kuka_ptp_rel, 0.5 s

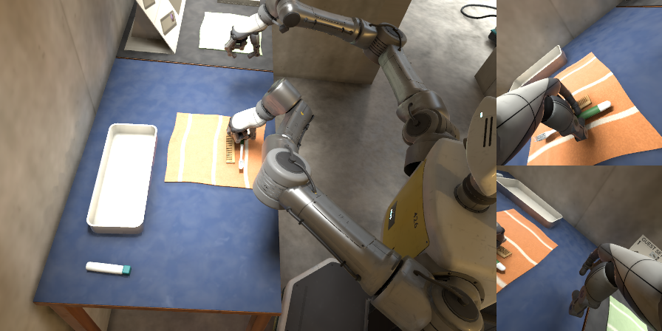R joints 35 82 -18 99 86 -69 4, 637 -519 163, 0 1 -100, 95 32 0, 20, tips 16 25 122, 17 77 123, 7 47 80, -11 44 71. L joints 100 -9 -91 70 69 -86 121, 564 -295 25, -7 -3 -100, -94 -32 7, 0, tips 18 -39 122, 19 -62 123, 7 -49 68, -11 -47 60. Torso joints 602. Base. Camera 441 502 980, 7 -59 -80, -96 -25 10

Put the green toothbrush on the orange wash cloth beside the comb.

R: PTP_REL {A1 -0.09, A2 -0.03, A3 -0.01, A4 0.00, A5 -0.04, A6 0.09, A7 -0.02}
R: GRIP(20.3)
L: PTP_REL {A1 -0.50, A2 -0.96, A3 -1.51, A4 -1.22, A5 0.34, A6 1.01, A7 0.78}
L: SET_index({index_x -0.5, index_y -1.2, index_z 1.0})
SET_torso({t1 0.9})
